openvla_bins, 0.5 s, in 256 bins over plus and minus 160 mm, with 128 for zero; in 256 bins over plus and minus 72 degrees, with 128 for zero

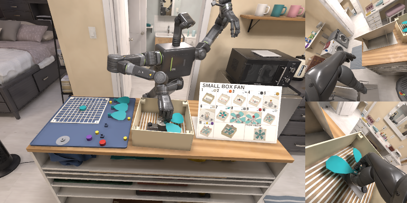R 80 94 900, -3 84 55, 25 54 -81, 12, tips 15 28 124, 15 66 126, 6 44 70, -10 40 63, -21 40 57. L 494 -455 1088, -3 84 55, -39 -51 76, 96, tips 15 12 123, 21 -106 124, 4 -106 125, -13 -107 122, -28 -104 102. Base. Camera 640, 3 -84 -55

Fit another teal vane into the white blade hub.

124 102 112 128 128 128 30 128 128 128 128 128 128 128 128 130 128 128 130 128 128 129 128 128 128 128 128 128 255 128 128 128 128 128 128 128 128 128 128 128 128 128 128 128 128 128 128
